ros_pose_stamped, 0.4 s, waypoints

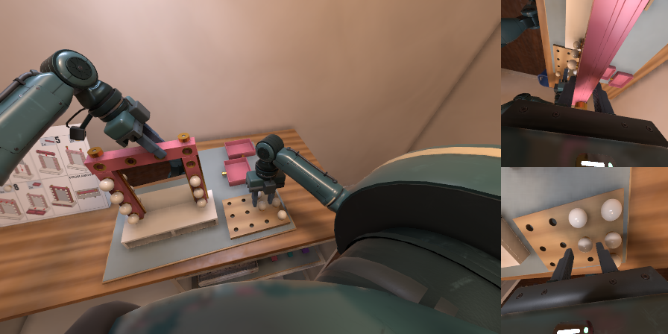R 393 -303 69, -5 11 -99, -33 -94 -9, 43. L 541 -83 298, -12 -42 -90, 95 -31 2, 31. Base. Head -35 44. Camera 95 -47 605, 59 -41 -69, -57 -82 0
right_pose: {position: {x: 0.3929, y: -0.3031, z: 0.0691}, orientation: {x: -0.984, y: 0.166, z: 0.036, w: 0.050}}
right_gripper: {position: 0.0428}
left_pose: {position: {x: 0.5410, y: -0.0835, z: 0.2980}, orientation: {x: 0.789, y: 0.572, z: -0.177, w: 0.138}}
left_gripper: {position: 0.0314}
base: {forward: 0.0000, left: 0.0000, turn_left: 0.000}
head: {pan: -0.611, tilt: 0.769}

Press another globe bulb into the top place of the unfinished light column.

right_pose: {position: {x: 0.3938, y: -0.3028, z: 0.0454}, orientation: {x: -0.984, y: 0.167, z: 0.036, w: 0.051}}
right_gripper: {position: 0.0012}
left_pose: {position: {x: 0.5382, y: -0.0841, z: 0.2843}, orientation: {x: 0.792, y: 0.570, z: -0.179, w: 0.128}}
left_gripper: {position: 0.0000}
base: {forward: -0.0001, left: 0.0001, turn_left: 0.000}
